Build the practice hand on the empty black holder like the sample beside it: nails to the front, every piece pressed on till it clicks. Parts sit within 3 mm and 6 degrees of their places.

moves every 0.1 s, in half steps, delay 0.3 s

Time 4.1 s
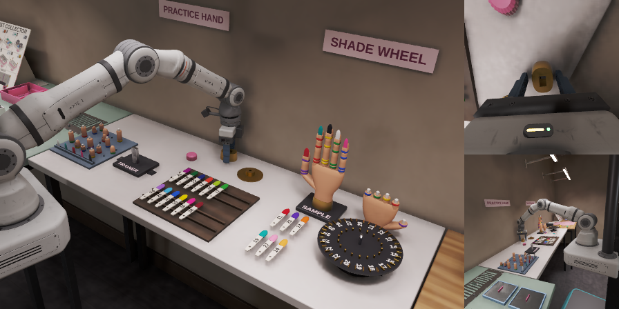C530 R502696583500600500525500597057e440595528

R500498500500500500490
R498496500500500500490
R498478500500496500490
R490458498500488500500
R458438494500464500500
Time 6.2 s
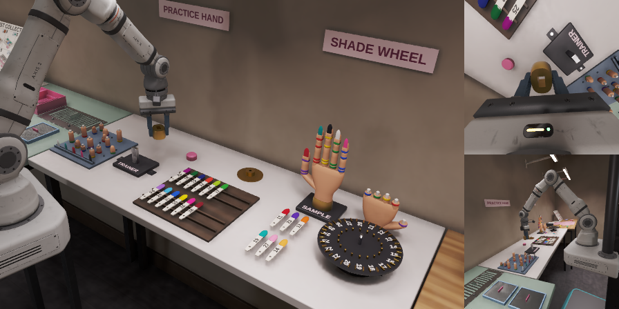C530 R438671574500600500409500459041e399549515

R446514494500466500500
R474510496
R492504498500496502500
hold
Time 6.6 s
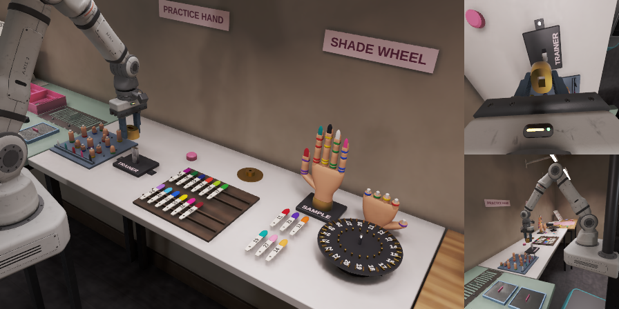C530 R419672571500600500440500420041e391546513

hold
hold
hold
hold
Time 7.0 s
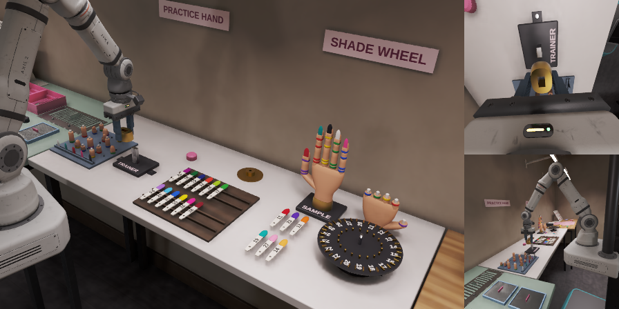C530 R417673570500600500443500418041e391546514

R522502487
R542506471
R544512469
R532516479
R515518489
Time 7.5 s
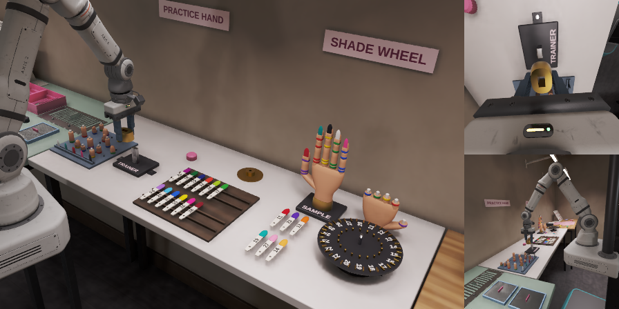C530 R420674568500600500443500418041e393546513

R505520495
R500520500
R500522500
R500532500
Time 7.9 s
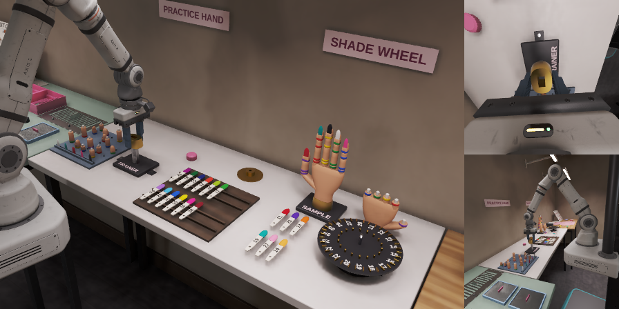C530 R426677565500600500443500418041e396547513

R500544500
R500550500500500498500
R500548500
R500536500
